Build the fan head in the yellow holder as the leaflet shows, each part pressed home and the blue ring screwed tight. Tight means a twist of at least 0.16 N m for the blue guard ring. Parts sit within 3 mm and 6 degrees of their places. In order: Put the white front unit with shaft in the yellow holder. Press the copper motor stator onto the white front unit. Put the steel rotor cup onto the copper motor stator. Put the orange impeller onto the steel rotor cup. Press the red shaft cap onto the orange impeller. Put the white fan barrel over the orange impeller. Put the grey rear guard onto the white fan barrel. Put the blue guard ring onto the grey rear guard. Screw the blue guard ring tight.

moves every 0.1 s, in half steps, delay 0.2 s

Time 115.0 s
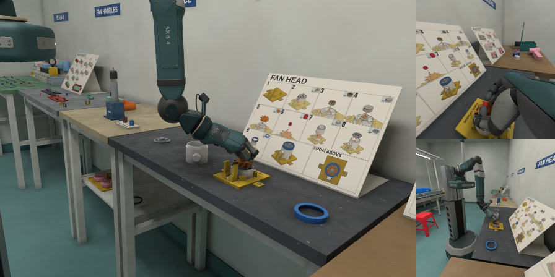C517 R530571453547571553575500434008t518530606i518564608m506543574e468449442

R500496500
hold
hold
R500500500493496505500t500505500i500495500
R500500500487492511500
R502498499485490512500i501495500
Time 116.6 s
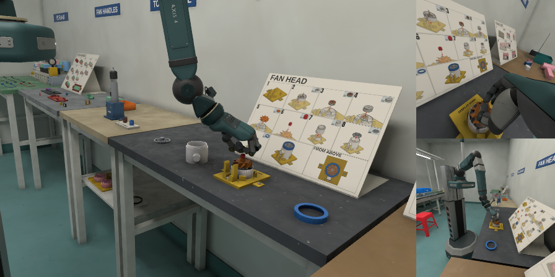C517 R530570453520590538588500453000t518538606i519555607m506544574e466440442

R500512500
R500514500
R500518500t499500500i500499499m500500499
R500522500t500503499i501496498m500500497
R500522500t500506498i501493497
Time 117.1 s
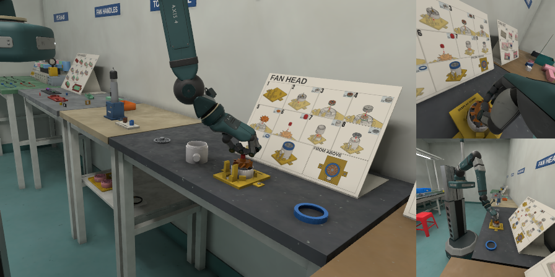C517 R530571453520590538588500453000t518538605i519556607m506543574e466441442

Rm500500497
Rm500500497
R498514501m500500497
R498508501m500500497
R498500501
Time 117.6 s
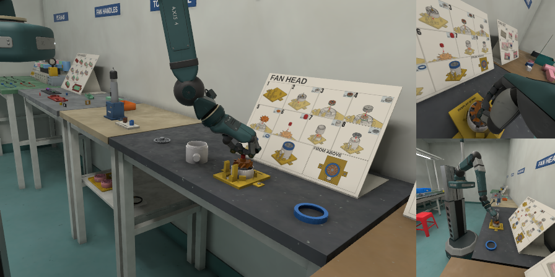C517 R530572452521590538588499453000t520540602i519553604m506544570e466442442

R498490501t499504499m500500497
R498480501500500500500t499504499i500496499m500500497
R498468501t499497503i499504503m500500503
R496460495t499497502
R496454489500502500500
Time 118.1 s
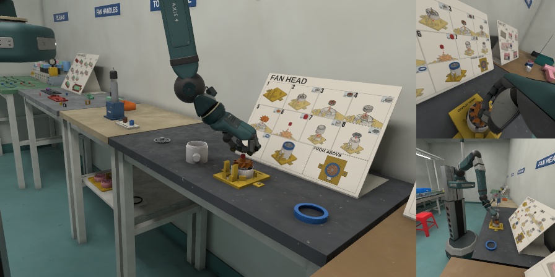C517 R529569452520590538588500453000t518541604i519552606m507544566e465438442

R492460484i500501500m500500502
R492472484500504500500m500500502
R494484489m500500502
R498492494m500500502
Rm500500502
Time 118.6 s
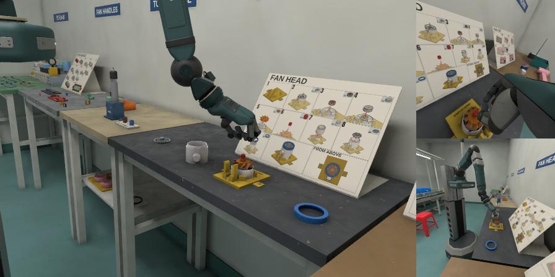C517 R528559449521590537587500451000t518538606i519556608m507543571e462429440

Rm500500502
R500500500
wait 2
Rt500491501i499508500
hold
Ri499507500
Rt500497500
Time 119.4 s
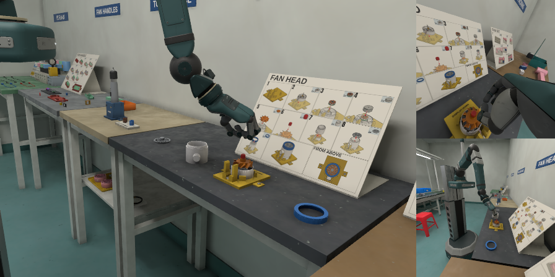C517 R528558449521591537587500451003t518534607i518560608m507543574e461429440

hold
hold
R501510502
R503528507500498500500
R506542511
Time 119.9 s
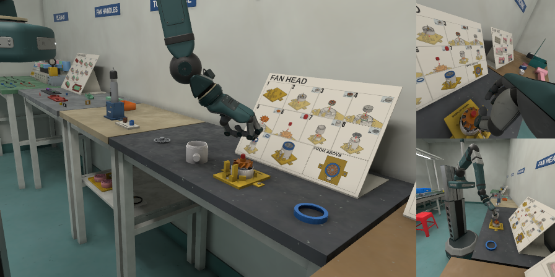C517 R528559449521590537587500451010t518529607i518564608m507543574e462430440

R506548511500498500500
R506542511500498500500
R505534509
R502526506
R501520504
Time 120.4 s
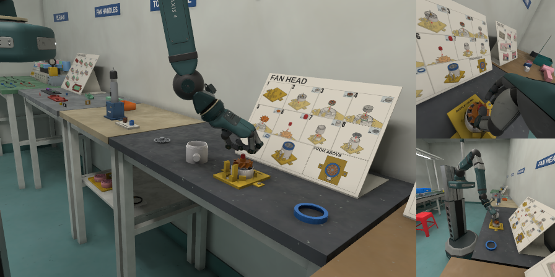C517 R529570452520591537588500453010t518529607i518564608m507543574e466440442

R501514504500498500500
R501508502
R500504500
R500502500
hold
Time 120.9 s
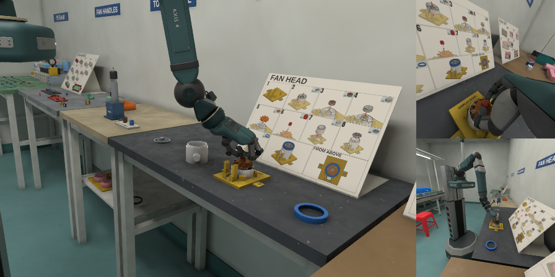C517 R530573453520591537589500454010t518529607i518564608m507543574e467443442

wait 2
Rt500505500i501495500
hold
Ri500495500
Rt500502500i500495500
Ri500495500
Rt500498499i500499499
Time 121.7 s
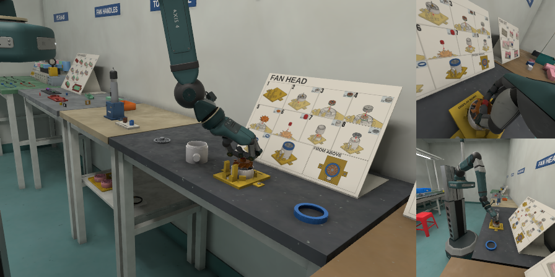C517 R530573453520591537589500454003t518533607i518560608m507543574e467443442

R500500500500500500500t501501498i501498498m500500498
Rt501504497i501496497m500500497
Ri501496498m500500497
Rt500505498i501495498m500500497
Rm500500497
Ri501494498m500500497
